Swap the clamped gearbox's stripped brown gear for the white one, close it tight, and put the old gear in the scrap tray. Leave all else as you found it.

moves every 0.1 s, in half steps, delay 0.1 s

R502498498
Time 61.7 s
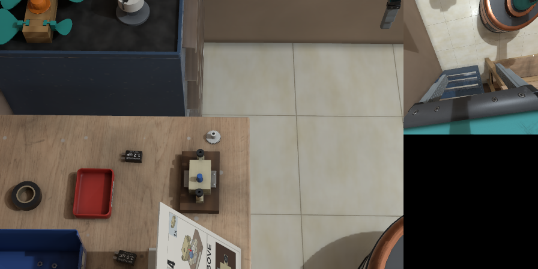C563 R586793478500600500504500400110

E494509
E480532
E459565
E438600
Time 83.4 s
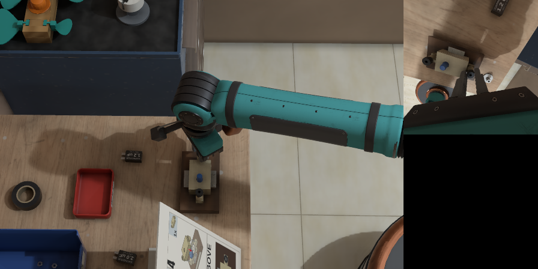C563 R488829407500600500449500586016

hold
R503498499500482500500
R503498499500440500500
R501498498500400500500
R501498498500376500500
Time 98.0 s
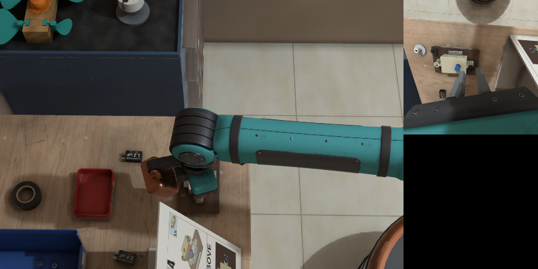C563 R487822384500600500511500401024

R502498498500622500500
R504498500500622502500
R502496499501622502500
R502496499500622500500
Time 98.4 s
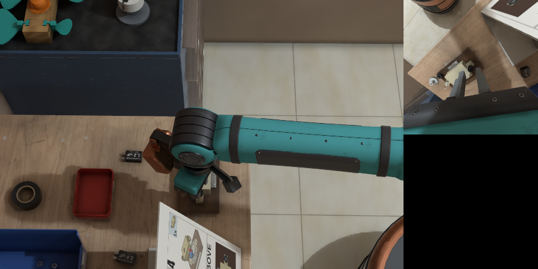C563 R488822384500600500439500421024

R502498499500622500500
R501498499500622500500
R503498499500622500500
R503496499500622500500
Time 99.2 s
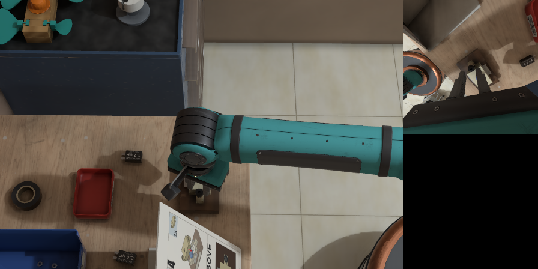C563 R488822384499600500418500557024

R502498499500622500500
R501498499500622500500
R503496499498598499500
R503496499498558499500
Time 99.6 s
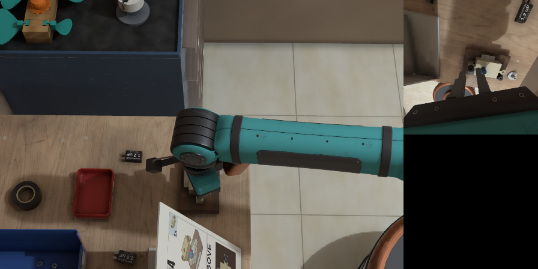C563 R488822384500600500482500598024

hold
R502498498500504500500
hold
hold
R500508500
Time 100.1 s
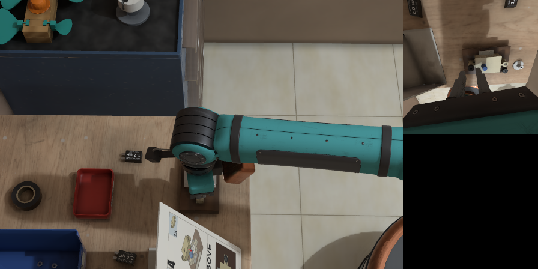C563 R488822384500600500487500599024

R500518500
R500528500
R502530500
R502528500
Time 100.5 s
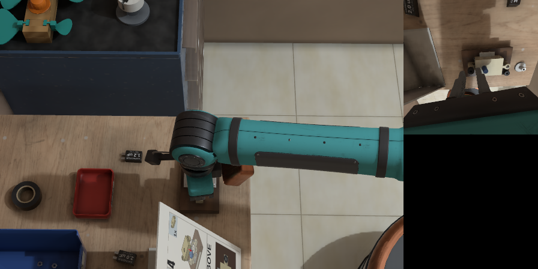C563 R487827384500600500486500599024

R502522498
R502512498
hold
hold
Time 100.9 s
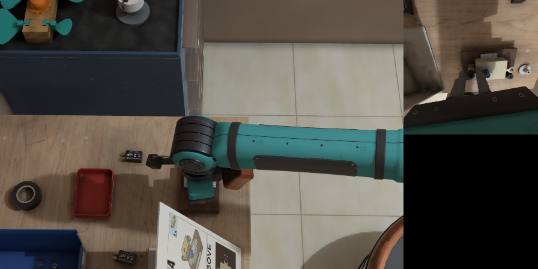C563 R487830384500600500486500599024

hold
R502496498500500500476
hold
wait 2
R502498498500476500500
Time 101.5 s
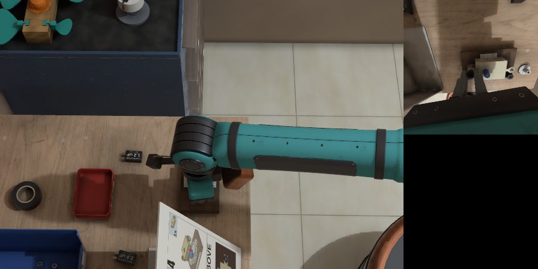C563 R488830384500600500486500599015

R502498498500436500500
R502498498500398500500
R502498499500380500500
R503498499500374500500
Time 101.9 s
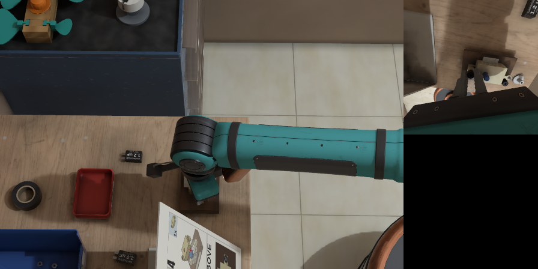C563 R488830384500600500440500580015

R501498498502374501500
R501498499500374500500
R502498499500374500500
R502498499500374500500
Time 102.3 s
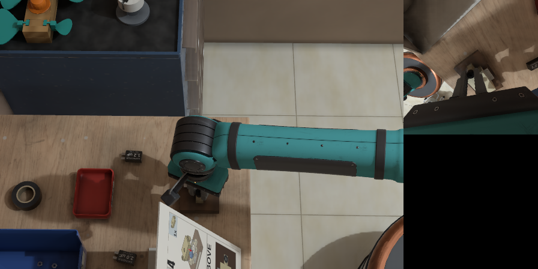C563 R487830384500600500403500523015

R502498498500376500500
R502498498500376500500
R502498499500374500500
R503498499500374500500
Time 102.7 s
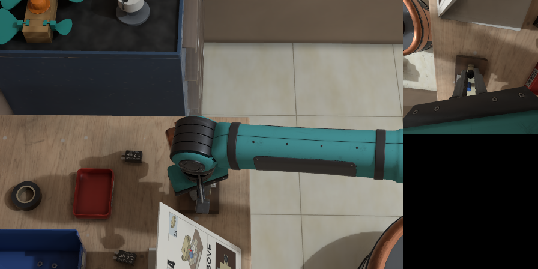C563 R487830384500600501420500440015

R503498500500374500500
R501498499500376500500
R502498499500374500500
R502498499500374500500
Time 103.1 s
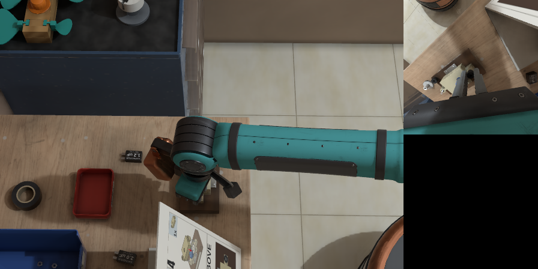C563 R487830384500600501485500401015

R502498498500374498500
R502498498500376498500
R502498499500376500500
R503498499500398500500
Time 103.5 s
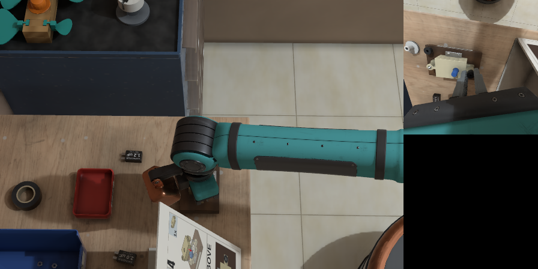C563 R487830384500600500559501419015

R503498500500438500500
hold
hold
hold
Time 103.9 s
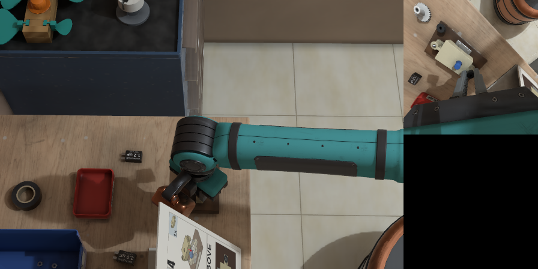C563 R487830384500600500579500439015

R502498499500502500510
R502498499500500500506
R502498499500500500500
hold
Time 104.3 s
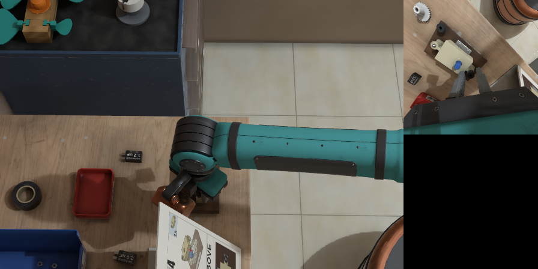C563 R487830384500600500579500438021

R502496499500508500500
R502496499500544500500
R502498499500586500500
R503498500500614500500
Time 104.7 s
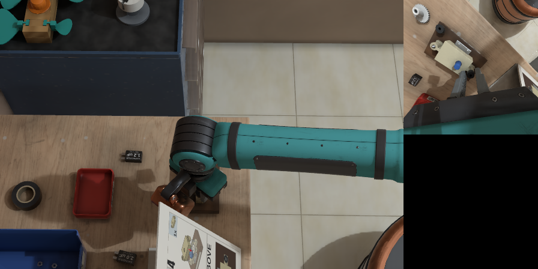C563 R487830384500600500569500428021

R503498500500624500500
R503496499502626501500
R502496499502626501500
R502498498500626500500
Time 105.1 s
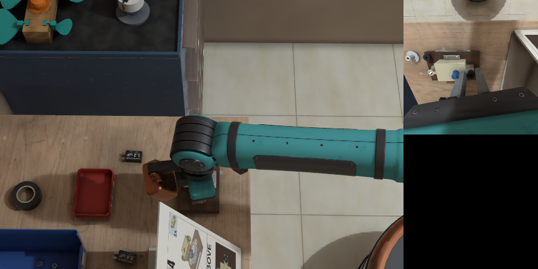C563 R487830384500600500500500400021

R502498498500624500500
R502498499500626500500
R502496499501626502500
R502496499501626502500
